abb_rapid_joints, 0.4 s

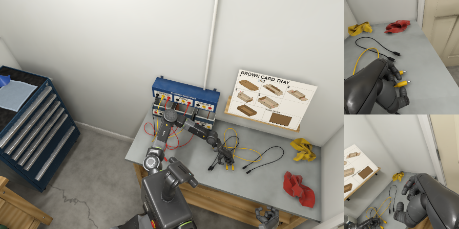R joints 147 89 -97 123 -77 55 -93, 424 -262 371, 31 85 -42, 94 -35 -1, 9, tips 17 29 106, 18 64 108, 6 43 74, -10 40 66, -22 39 59. L joints 108 50 -113 102 -65 30 -165, 510 106 36, -25 -43 -86, -86 51 0, 9, tips 17 -30 106, 18 -65 108, 7 -43 74, -10 -40 66, -21 -39 60. Torso joints 195. Base. Camera -111 -399 1602, 25 54 -81, 90 -44 -1
T_ROB_R: MoveAbsJ [147.1,89.2,-96.5,123.5,-77.2,54.9,-92.6], vmax, fine, tool0;
T_ROB_R: g_MoveTo 9.5;
T_ROB_R: Set_thumb [17.4,29.5,106.5];
T_ROB_R: Set_index [17.5,64.4,108.0];
T_ROB_R: Set_middle [6.3,43.5,74.1];
T_ROB_R: Set_ring [-10.0,40.0,65.9];
T_ROB_R: Set_little [-21.7,38.7,59.4];
T_ROB_L: MoveAbsJ [108.3,50.5,-112.7,101.9,-65.4,30.3,-164.9], vmax, fine, tool0;
T_ROB_L: g_MoveTo 8.9;
T_ROB_L: Set_thumb [17.3,-29.9,106.2];
T_ROB_L: Set_index [17.5,-64.5,107.8];
T_ROB_L: Set_middle [6.6,-43.1,74.0];
T_ROB_L: Set_ring [-9.9,-40.2,66.2];
T_ROB_L: Set_little [-21.1,-38.8,59.8];
Set_torso [195.5];
Set_base [0.0,0.0,0.0];

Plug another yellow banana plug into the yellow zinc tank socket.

T_ROB_R: Set_thumb [17.4,29.4,106.5];
T_ROB_R: Set_index [17.7,64.8,107.6];
T_ROB_R: Set_middle [6.2,43.5,74.2];
T_ROB_R: Set_ring [-10.1,39.9,65.8];
T_ROB_R: Set_little [-21.5,38.7,59.4];
T_ROB_L: MoveAbsJ [103.8,47.9,-112.3,98.1,-66.0,27.8,-166.6], vmax, fine, tool0;
T_ROB_L: g_MoveTo 9.2;
T_ROB_L: Set_thumb [17.3,-29.8,106.2];
T_ROB_L: Set_index [17.3,-64.9,107.6];
T_ROB_L: Set_middle [6.5,-43.2,74.1];
T_ROB_L: Set_ring [-9.9,-40.2,65.5];
T_ROB_L: Set_little [-20.9,-38.7,59.8];
